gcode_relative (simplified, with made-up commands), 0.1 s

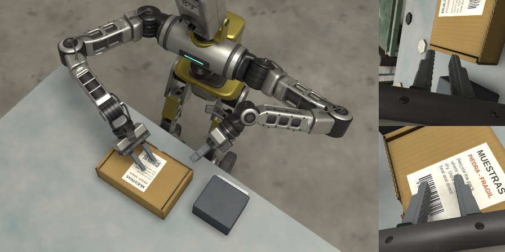R 491 45 100, 20 71 -67, 97 -25 3, 34. L 428 184 178, 75 -39 -54, -57 4 -82, 21. Base. Camera 937 395 1403, -43 -20 -88, -49 87 4

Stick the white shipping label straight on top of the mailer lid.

T1 G91 G1 X-4.2 Y-12.0 Z16.1
T2 G91 G1 X0.3 Y-0.2 Z0.5 A0.0 B0.0 C0.0 S61.1
